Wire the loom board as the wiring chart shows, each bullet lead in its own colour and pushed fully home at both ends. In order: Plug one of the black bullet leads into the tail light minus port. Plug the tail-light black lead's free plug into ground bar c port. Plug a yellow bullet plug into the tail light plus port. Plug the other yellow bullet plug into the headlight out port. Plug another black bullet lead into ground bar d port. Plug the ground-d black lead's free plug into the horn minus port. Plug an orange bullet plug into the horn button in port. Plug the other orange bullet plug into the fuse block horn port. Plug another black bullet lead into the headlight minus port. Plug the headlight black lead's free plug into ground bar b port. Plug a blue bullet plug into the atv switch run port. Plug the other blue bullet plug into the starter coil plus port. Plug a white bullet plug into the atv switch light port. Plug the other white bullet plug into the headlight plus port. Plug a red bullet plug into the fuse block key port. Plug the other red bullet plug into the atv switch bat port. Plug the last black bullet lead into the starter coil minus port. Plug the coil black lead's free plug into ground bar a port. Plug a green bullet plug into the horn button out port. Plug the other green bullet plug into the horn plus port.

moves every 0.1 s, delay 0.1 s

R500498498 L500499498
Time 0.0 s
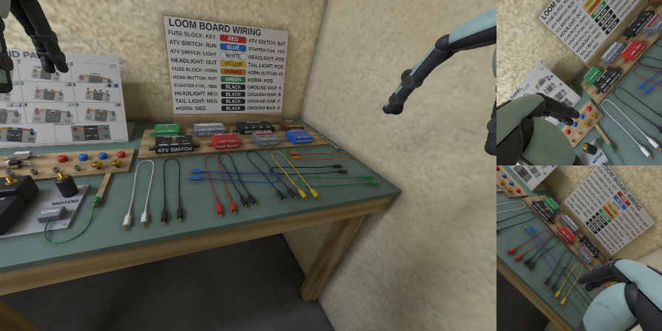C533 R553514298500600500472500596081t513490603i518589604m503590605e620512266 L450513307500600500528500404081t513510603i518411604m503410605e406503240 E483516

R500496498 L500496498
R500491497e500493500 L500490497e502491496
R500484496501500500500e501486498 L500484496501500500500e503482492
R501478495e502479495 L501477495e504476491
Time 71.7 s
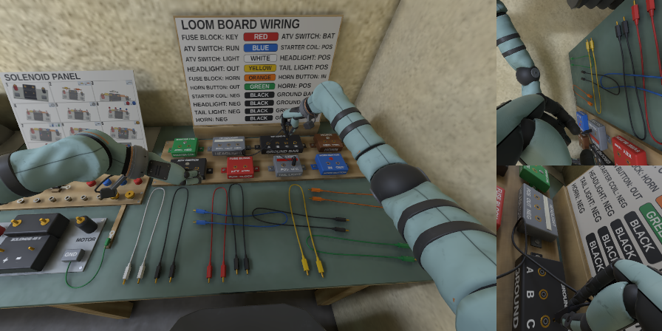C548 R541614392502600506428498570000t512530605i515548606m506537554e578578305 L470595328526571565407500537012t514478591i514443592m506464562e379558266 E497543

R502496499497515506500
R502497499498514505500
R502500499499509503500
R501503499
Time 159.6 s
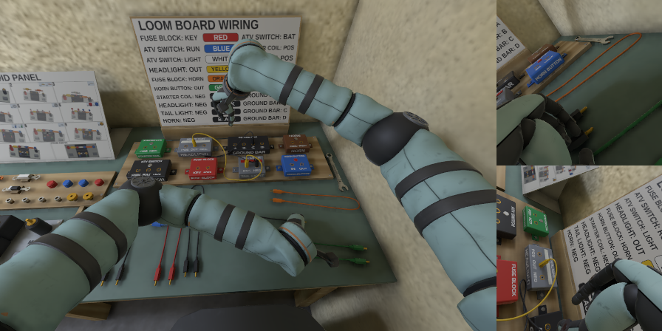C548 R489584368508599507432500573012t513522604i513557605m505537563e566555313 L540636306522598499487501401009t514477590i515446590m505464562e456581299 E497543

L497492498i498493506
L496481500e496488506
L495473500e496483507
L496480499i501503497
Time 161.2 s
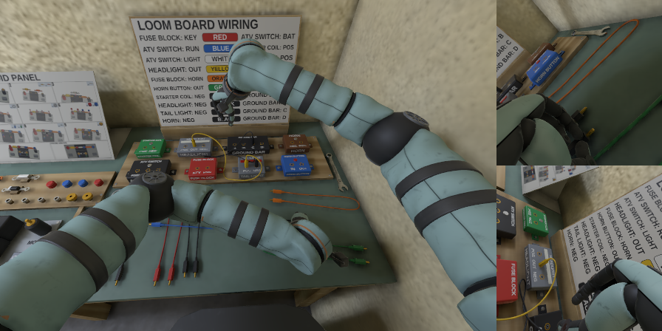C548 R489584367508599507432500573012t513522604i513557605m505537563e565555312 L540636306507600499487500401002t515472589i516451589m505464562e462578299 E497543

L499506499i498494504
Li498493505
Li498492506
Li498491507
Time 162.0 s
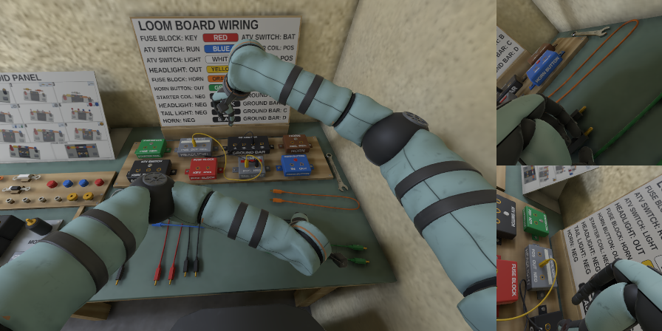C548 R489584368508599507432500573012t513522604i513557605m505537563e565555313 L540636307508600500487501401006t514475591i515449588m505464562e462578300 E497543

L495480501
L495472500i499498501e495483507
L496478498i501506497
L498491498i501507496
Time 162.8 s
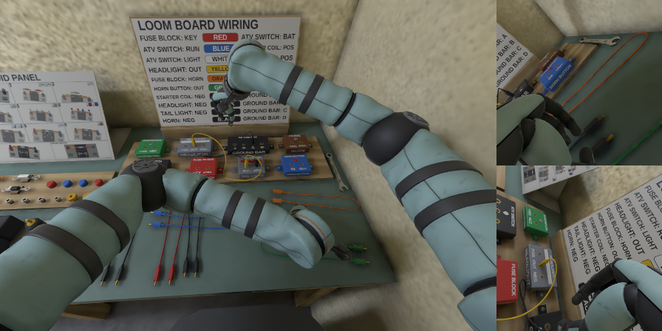C548 R489584368508599507432500573012t513522604i513557605m505537563e565555312 L538626306507600499487500401009t514476591i514445592m505464562e460572302 E497543

hold
hold
hold
hold
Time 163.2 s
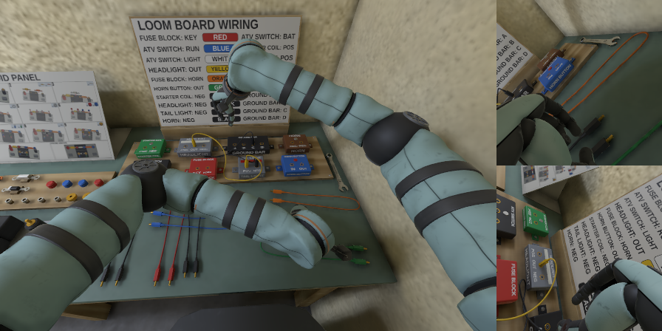C548 R489584367508599507432500573012t513522604i513557605m505537563e565555312 L538626306507600499487500401008t514475591i515445592m505464562e460572301 E497543

hold
L502507502499499496500
L503516504499499493500
L503517503500499494500
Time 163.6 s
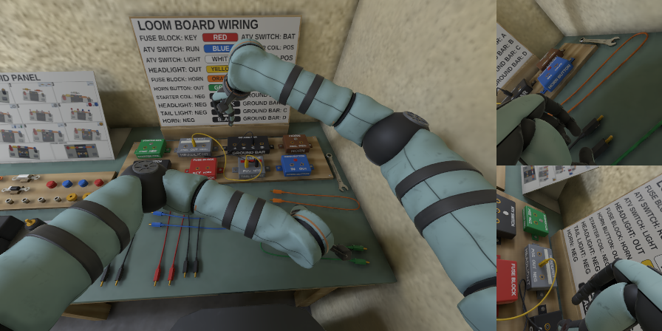C548 R489584368508599507432500573012t513522604i513557605m505537563e565555312 L539628307510600499488500401008t514475591i515445592m505464562e459574301 E497543

L502515501
L501512501
L501509500
L500507499
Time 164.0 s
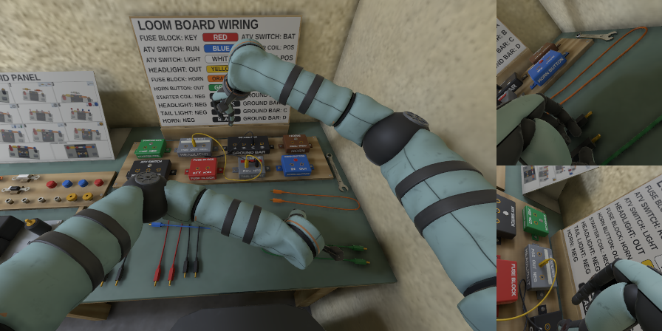C548 R489584367508599507432500573012t513522604i513557605m505537563e566555312 L540635308515599499489500401008t514475591i515445592m505464562e458579299 E497543

L500506499
L500506499i500500501
hold
hold
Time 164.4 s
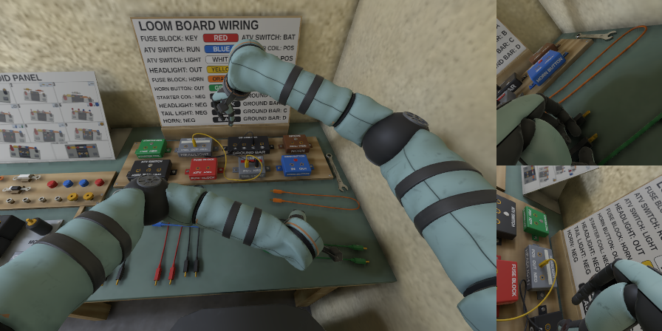C548 R490584368508599508432500573012t513522604i513557605m505537563e566555313 L540636309515599500489502401008t514475591i515446590m505464562e459580300 E497543

Li500500502
hold
hold
hold
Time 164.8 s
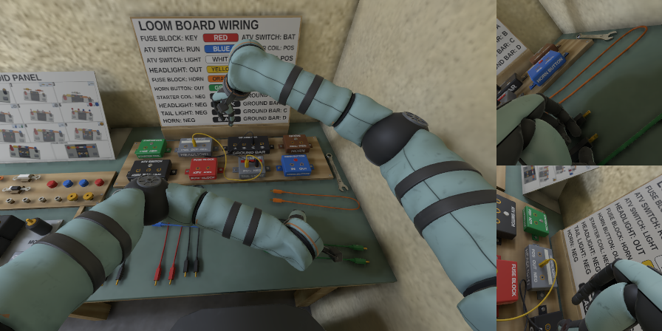C548 R489584368508599507432500573012t513522604i513557605m505537563e566555313 L540636309515599501489502401008t514475591i515446591m505464562e459580299 E497543

L498498498i499500502
L497490498
L496477498e495486507
L494469497i500500499
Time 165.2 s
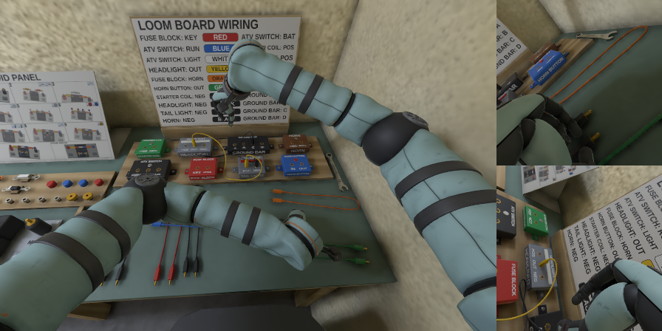C548 R489584368508599507432500573012t513522604i513557605m505537563e565555312 L539635308515599499489501401008t514475591i514446593m505464562e458579299 E497543

L495477497
R499498498
hold
hold
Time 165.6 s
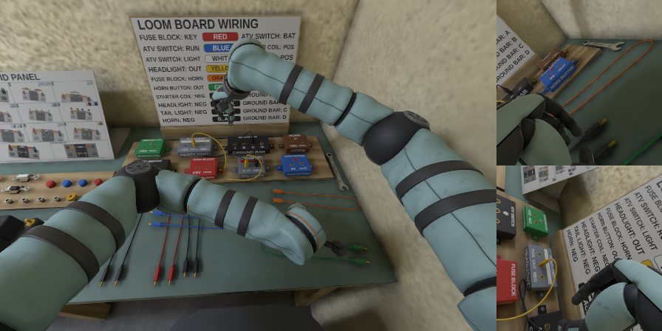C548 R489584367508599508432500573012t513522604i513557605m505537563e566555312 L538626308515599499489501401008t514475591i515446592m505464562e457574302 E497543

hold
hold
L503508498500500504500t500502500i500498500
L505517497501500507500
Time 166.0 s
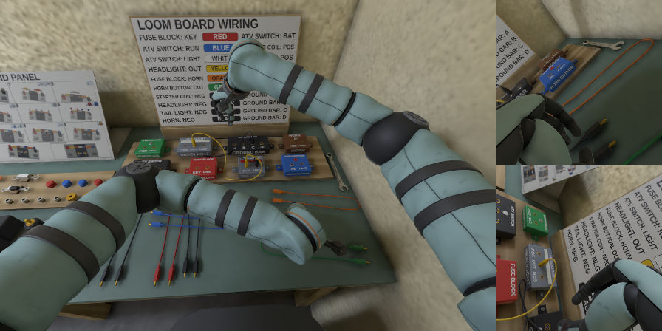C548 R489584367508599507432500573012t513522604i513557605m505537563e565555312 L538626307515599499489500401008t514475591i515446592m505464562e456574301 E497543

L505518497501500505500
L504515498500500502500
L502512499
L500509499
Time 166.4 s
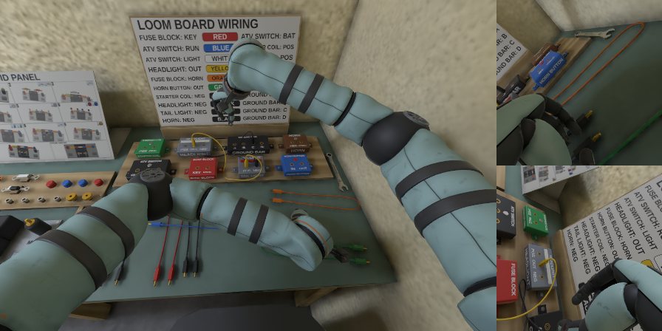C548 R489584367508599507432500573012t513522604i513557605m505537563e565555312 L540634307507600499489500401011t514477591i515444592m505464562e462577299 E497543

L499506499
L499504498
L500502498
L500501499
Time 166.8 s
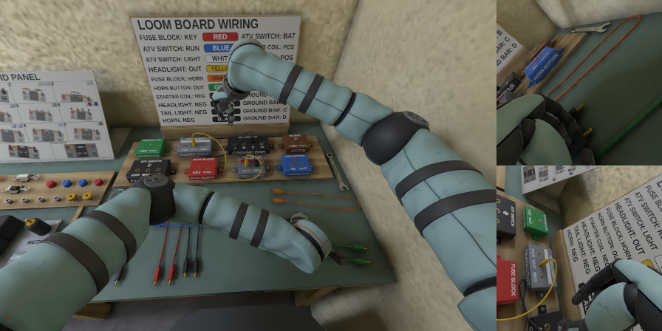C548 R489584367508599507432500573012t513522604i513557605m505537563e565555312 L540637307508600499489500401010t514477590i515444592m505464562e462579298 E497543

hold
hold
Lt501496501i501505500
L500501500
Li500505500
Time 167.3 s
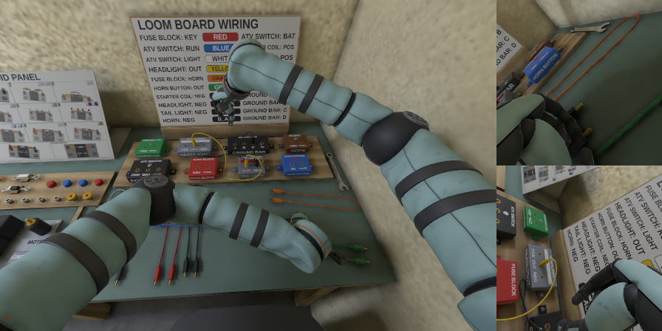C548 R489584368508599507432500573012t513522604i513557605m505537563e565555312 L540637307508600499489499401010t514476590i515444592m505464562e462579299 E497543

Lt500501501i500505500
Li500505500
Li500505500
Li501506500
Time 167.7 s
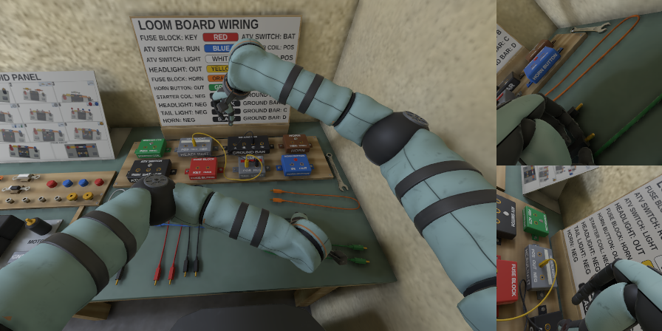C548 R489584368508599507432500573012t513522604i513557605m505537563e565555313 L540637307508600499489499401006t514476590i515451592m505464562e462579299 E497543

L499501500i501506499
Lt501498500i501503498
Lt501493498i501505496m500500498
Lt501490497i501508495m500500497
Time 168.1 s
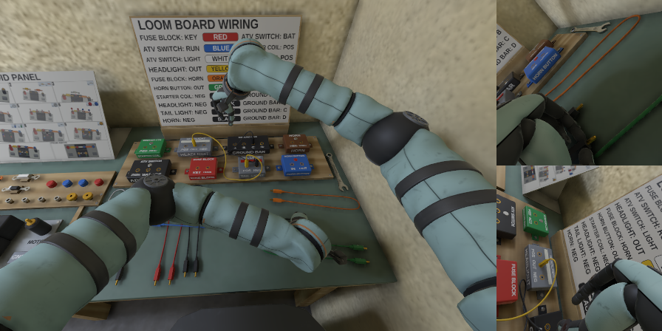C548 R489584368508599507432500573012t513522604i513557605m505537563e565555313 L540637307508600499489499401005t514477590i516455592m505464562e462579299 E497543

Li501508495
Lt501491497m500500497
Li502508496m500500497
L500500501
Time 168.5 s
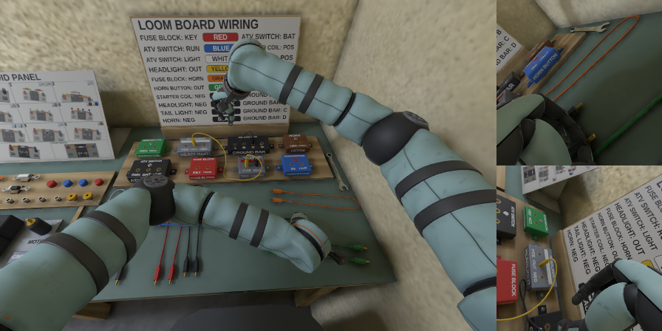C548 R489584368508599508432500573012t513522604i513557605m505537563e565555313 L540637307508600499488499401002t514474590i516455591m505463559e462579299 E497543

Lm500500497
hold
hold
Lt502490496i500509495m500500498
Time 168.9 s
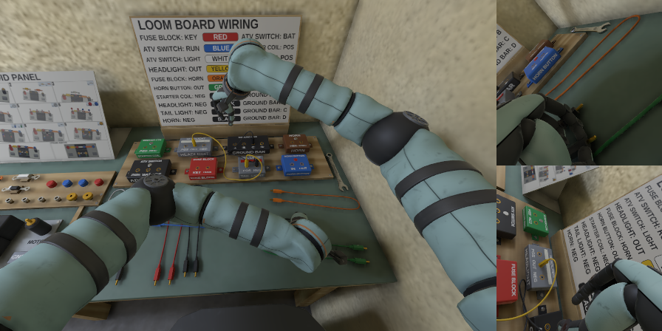C548 R489584368508599507432500573012t513522604i513557605m505537563e565555313 L540637307508600499489499401002t514474590i518455591m505463556e462579299 E497543

hold
hold
Lt501490496m500499499
L500499500
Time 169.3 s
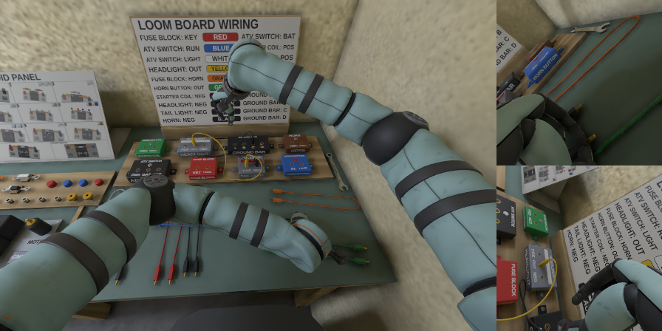C548 R489584368508599507432500573012t513522604i513557605m505537563e565555313 L540637307508600499489499401002t514474590i516455592m505463554e462579299 E497543

L500497500
L500493500
L499489499
L499490498
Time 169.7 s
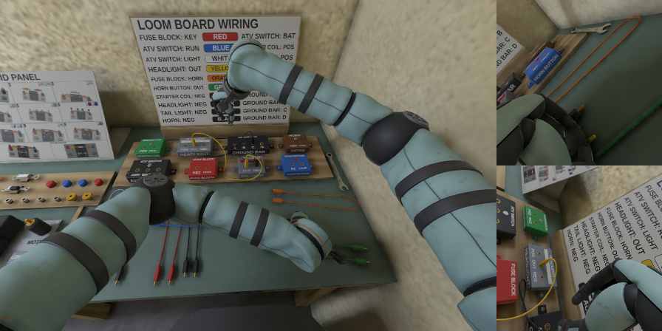C548 R489584368508599507432500573012t513522604i513557605m505537563e565555312 L540636307508600499489500401003t514474591i516455592m505462553e462579299 E497543

hold
hold
hold
L498481500t502488494i503511493e499487505
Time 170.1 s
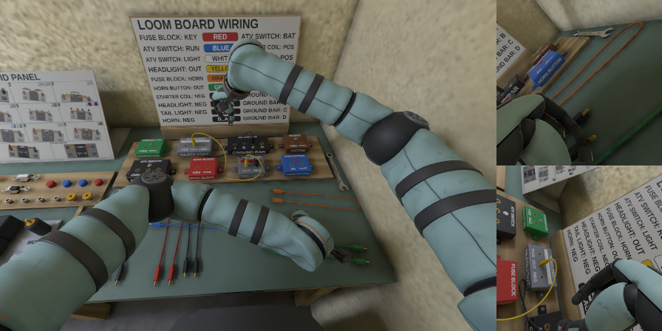C548 R489584367508599507432500573012t513522604i513557605m505537563e565555312 L540634307508600499489500401003t514474591i516455592m505462553e462578299 E497543

L496462500t503482490i504516488
L493452499501500499500t503479488i504518486
L489449499501500498500
L485449498501500497500
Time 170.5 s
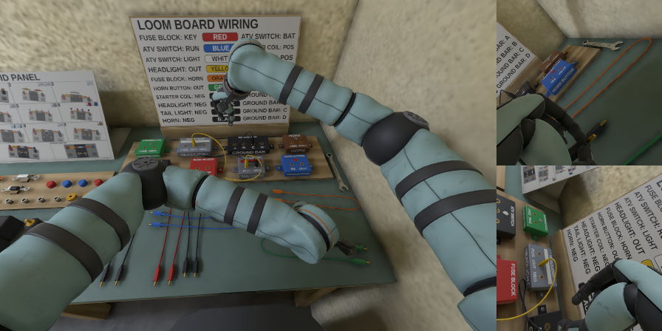C548 R489584367508599507432500573012t513522604i513557605m505537563e565555312 L538621307508600500489500401002t514473590i516455592m505462553e460570302 E497543

L482450498502500496500i504519485m500500499
L480450499502500496500
L478451499501500496500
L476452499501500496500
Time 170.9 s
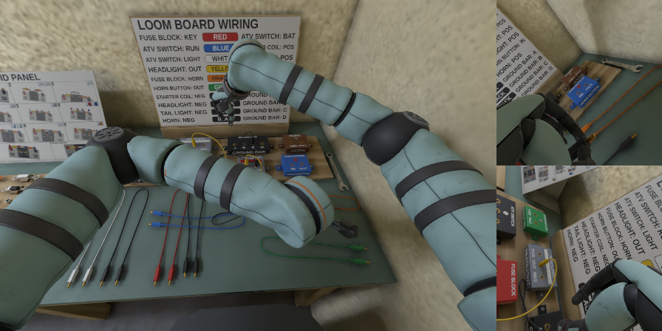C548 R489584367508599507432500573012t513522604i513557605m505537563e565555312 L531599307514599502489504401001t514473590i516455592m505462553e451557306 E497543

L474452499502500496500
L473453499502500496500e469474497
L473454498501499496500e468477495
L472455499501499497500
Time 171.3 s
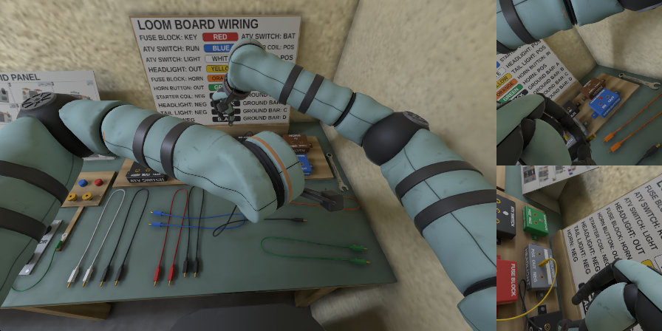C548 R489584367508599507432500573012t513522604i513557605m505537563e566555312 L521579307521598504489507401001t514473590i516455592m505462552e438543306 E497543

L472454499501500497500
L472454499501500496500
L472455499502500496500e467485486
L473456499502500496500e469489486
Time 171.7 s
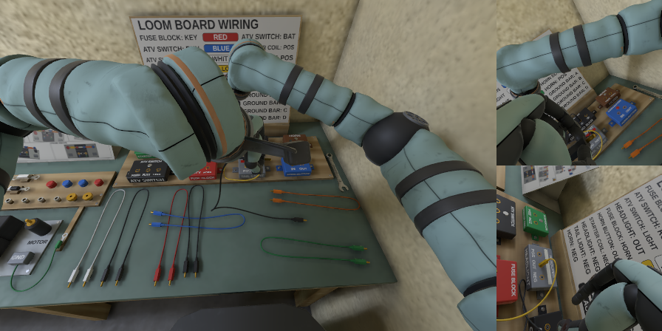C548 R489584368508599507432500573012t513522604i513557605m505537563e566555312 L509559307527596506490509401001t514473590i516455592m505462552e424532301 E497543

L474457499501500496500e472489484
L476460499501500497500e475489484
L479462499501500497500e480490485
L481464499501500497500e483493487
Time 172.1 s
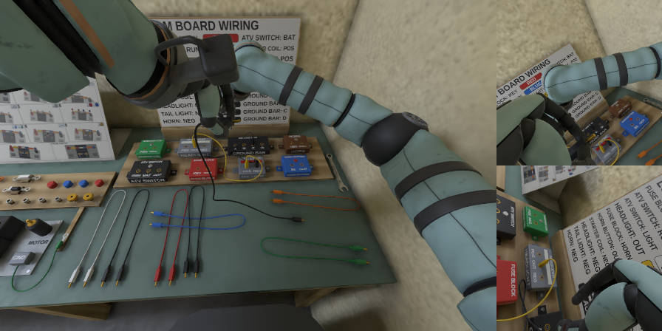C548 R489584368508599507432500573012t513522604i513557605m505537563e566555312 L497541307533594509490512401001t514473590i516455592m505462552e411526294 E497543

L483465499501500497500
L485467499501499497500
L486468498502499497500
L488468498502500497500
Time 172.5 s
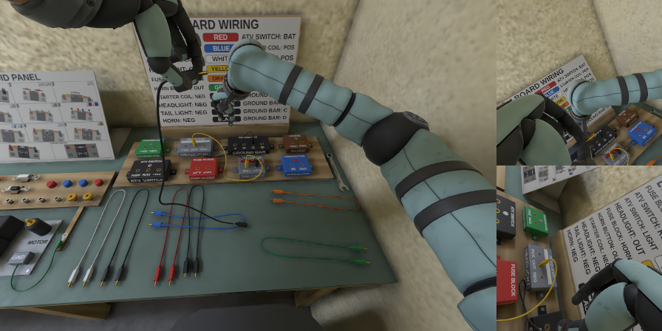C548 R489584368508599507432500573012t513522604i513557605m505537563e566555312 L489526307537592510491514401001t514473590i516455592m505462552e404521288 E497543

L489469499501500498500e496494494
L489469499501500498500t503481490e498494495
L491469499501500497500e499493495
L492468499501500497500e500491495
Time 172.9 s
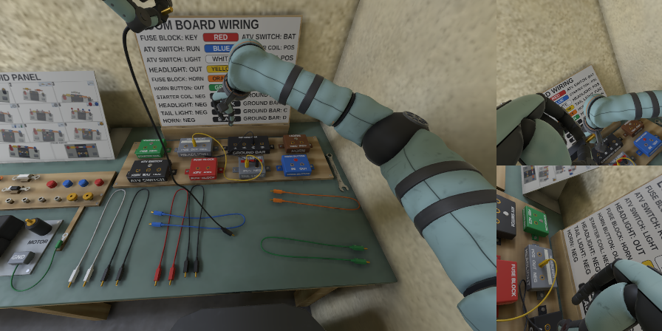C548 R489584368508599507432500573012t513522604i513557605m505537563e566555312 L484512307541590512492516402001t514473590i516455592m505462552e402518284 E497543

L493467498502500497500e501490495
L495467498502500497500e504489496
L496469498501500497500e506489497
L498471499501500498500e507490499
